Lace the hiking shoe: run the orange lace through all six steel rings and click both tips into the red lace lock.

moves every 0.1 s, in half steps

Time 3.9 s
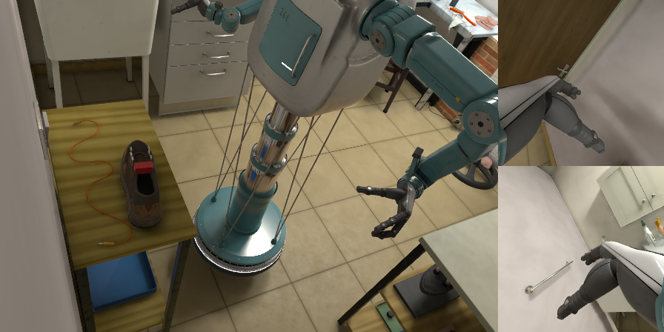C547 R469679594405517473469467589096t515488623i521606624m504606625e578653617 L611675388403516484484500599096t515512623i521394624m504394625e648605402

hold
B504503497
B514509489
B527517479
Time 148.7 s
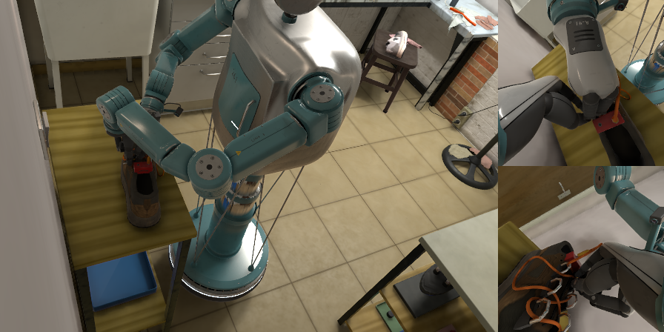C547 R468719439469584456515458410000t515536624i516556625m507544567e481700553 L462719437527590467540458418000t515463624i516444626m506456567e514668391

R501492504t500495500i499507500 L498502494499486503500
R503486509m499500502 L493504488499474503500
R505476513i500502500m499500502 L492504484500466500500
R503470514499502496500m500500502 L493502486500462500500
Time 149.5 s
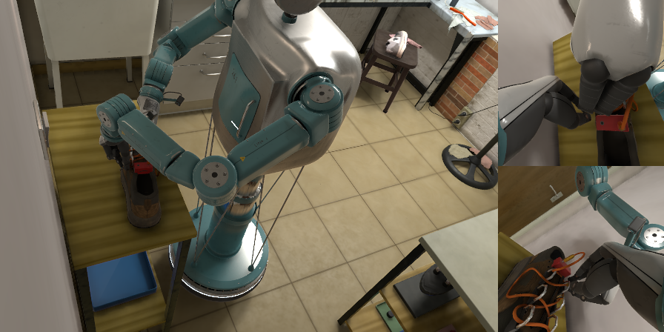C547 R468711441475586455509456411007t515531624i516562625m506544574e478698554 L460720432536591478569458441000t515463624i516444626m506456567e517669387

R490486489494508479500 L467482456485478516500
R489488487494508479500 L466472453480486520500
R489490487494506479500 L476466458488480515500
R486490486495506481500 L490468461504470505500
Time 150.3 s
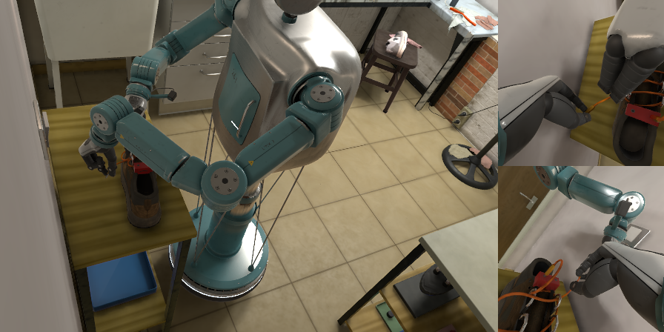C547 R463706436497586449485450415006t515531624i516561625m506543575e477698548 L453711417535593490590463475000t515463624i516444626m506456567e521665380

R486488484495508481500 L507482478518464496500
R488484483493508479500 L506482481516464496500
R487482481493506479500 L507482483514464497500
R486480479493506479500 L506482487512464498500
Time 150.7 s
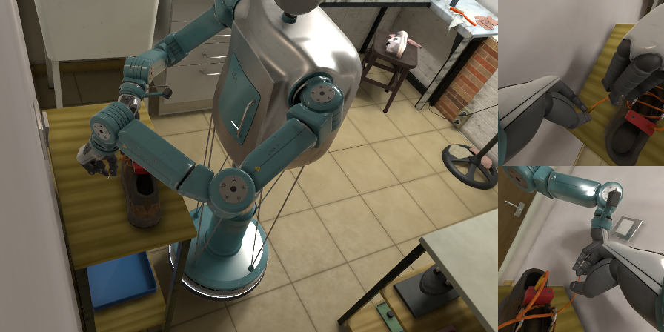C547 R461703432507584446474449418006t515531624i516561625m506543575e477698544 L455707413538592511593463494000t515463624i516444626m506456567e525665377

R484476478491506482500 L506482487510464498500e517494483
R485472476489508483500 L507484489510464498500
R485468476489506483500 L505484490508462499500
R485468476490506484500 L505484492508462499500
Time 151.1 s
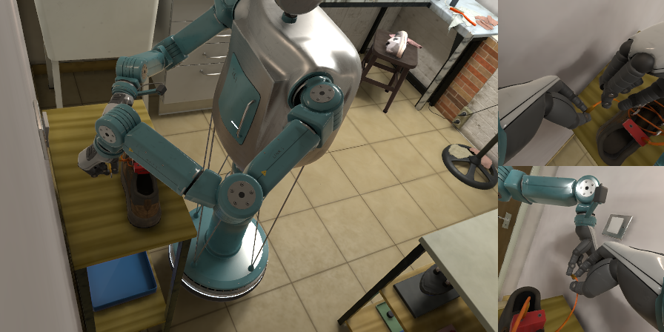C547 R458697426517577439462448424006t515531624i516561625m506543575e476698539 L456703411533590530590461519000t515463624i516444626m506456567e528665373

R487468477491506488500 L506484494509462501500
R489472481492504490500 L506484494507462502500
R492476484493504492500 L508484493506462500500
R491482486495504493500 L507484495506464500500
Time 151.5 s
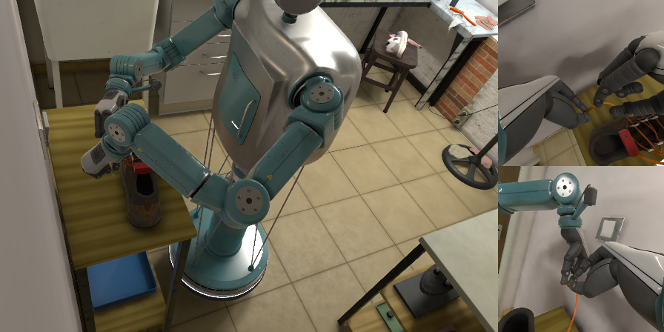C547 R456691422521572434455447428006t515531624i516561625m506543575e476697535 L457699410522588542582460541000t515463624i516444626m506456567e532665371

R494486489496502495500 L505486496506468500500
R495490493497500497500 L505490496504476501500
L502496499502486499500
R499498498499502498500 L500498500
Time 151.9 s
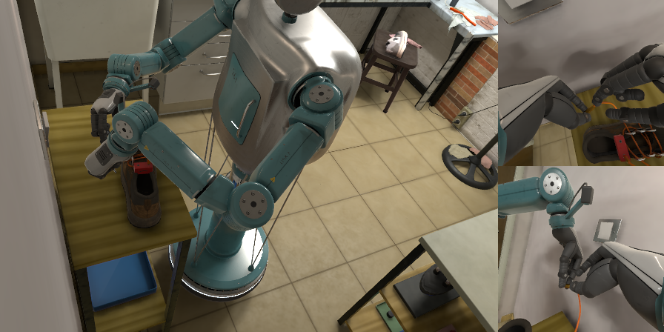C547 R455688420522570432453447429006t515531624i516561625m506543575e476696533 L457697410514587548574459553000t515463624i516444626m506456567e533665370

R500500500
R500500500500500500500
hold
hold
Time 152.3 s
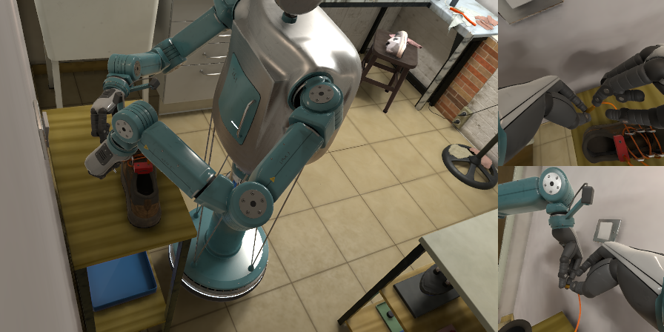C547 R455688420522570432453447430006t515531624i516561625m506543575e476696533 L457697410514587548573458554000t515463624i516444626m506456567e533665370

R502512493
R501522485
R501528478
R499530479499500498500
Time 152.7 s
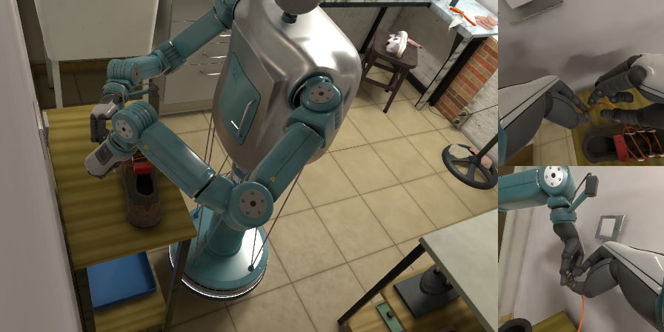C547 R455692418522570432453447430006t515531624i516561625m506543575e477697531 L457697410514587548573458554000t515463624i516444626m506456567e533665370

R495526487
R493518492
R496508495
hold
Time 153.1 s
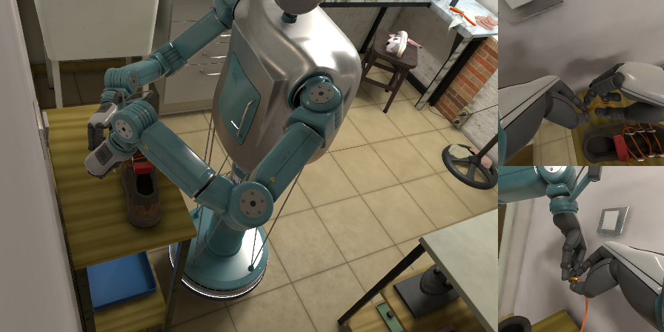C547 R454696415523570432452447430006t515531624i516561625m506543575e477697530 L457697410514587548573458554000t515463624i516444626m506456567e533665370

R500500500
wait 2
Rt500504500i500495500
hold
Rt500504500i500495500
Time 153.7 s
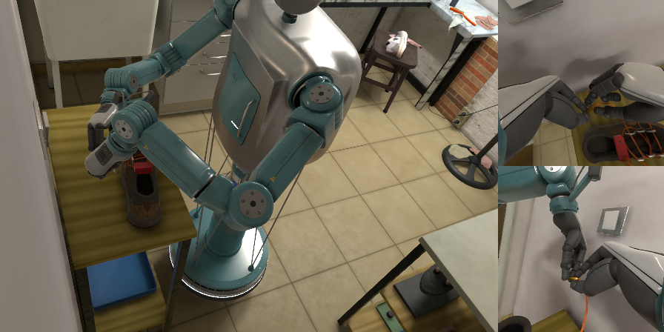C547 R454696415523570432452447430001t515535624i516557626m506543575e477697530 L457697410514587548573458554000t515463624i516444626m506456567e533665370

Rt500504500i501495500
Rt500504500i501494500
Rt500501499i500497499
Rt501505498i501494497m500500498
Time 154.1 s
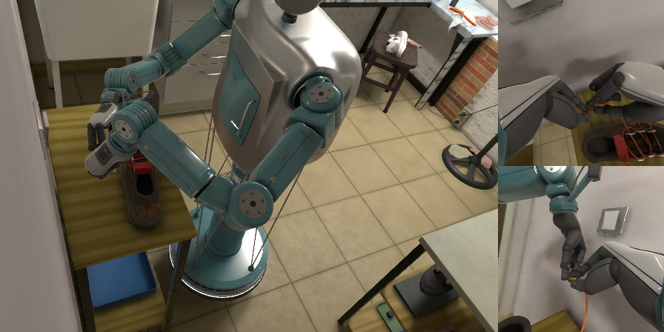C547 R454696415523570432452447430000t515535625i516554626m506543574e477697530 L457697410514587548573458554000t515463624i516444626m506456567e533665370

Rt501510496i502490495m500500497
Rt501513496i502488495m500500497
Rt501513497m500500497
Rm500500497
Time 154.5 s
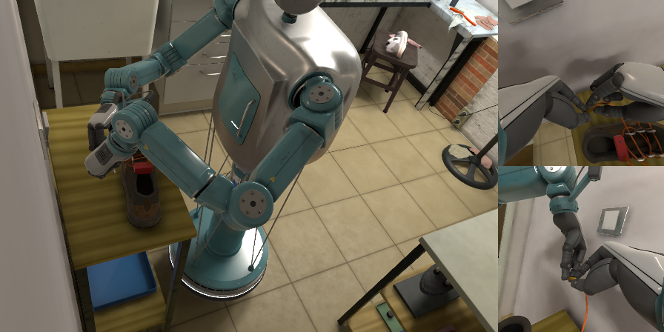C547 R454696415523570432452447430000t515537624i516554626m506543571e477697530 L457697410514587548573458554000t515463624i516444626m506456567e533665370

Rm500500497
Rt501512496m500500497
Li500503499
Rm500500497 Lt500499500i500501500
Lt500501500i500499500
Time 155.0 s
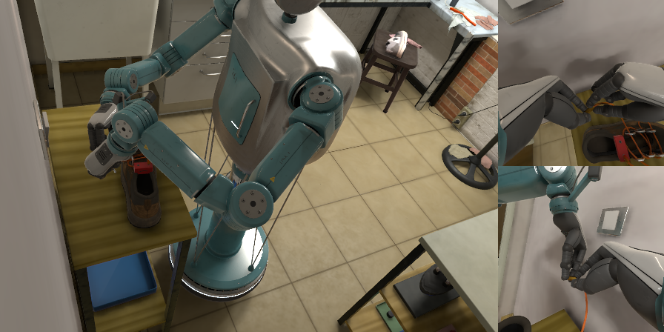C547 R454696415523570432452447430000t515537624i516554626m506543567e477697530 L457697410514587548573458554000t515463624i516444626m506456567e533665370

Ri502487495m500500497 Lt500501500i500499500
Lt500502500i500498500
Lt500503500i500498500
Rm500501499 Lt501503500i500497500
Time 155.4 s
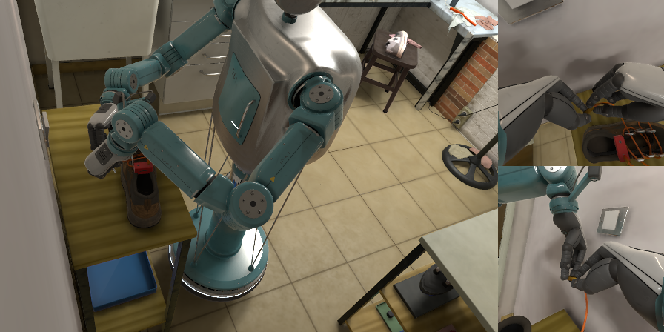C547 R454696415523570432452447430000t515537624i516554626m506544564e477697530 L457697410514587548573458554002t514466624i516442626m506456567e533665370

Lt500502500i499496500m500500502
Lt500501500i499497500m500499503
Lm500499504
Lt500501500m500500502
